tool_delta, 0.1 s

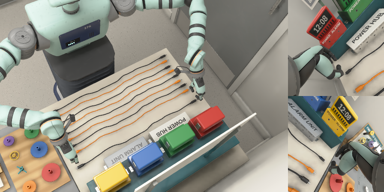R -193 1174 263, -2 100 4, 52 4 -85, 9, tips 14 23 91, 15 53 91, 5 36 62. L 324 1182 551, -2 100 3, -52 -4 85, 8, tips 15 -24 91, 15 -53 91, 5 -36 62. Base. Camera 1290, 7 91 41, 100 -8 0

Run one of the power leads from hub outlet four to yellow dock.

R496517536499500500495t500504498i501494498m499500500 L478498533500500500495t500496498i501506498m499500500 B500500500
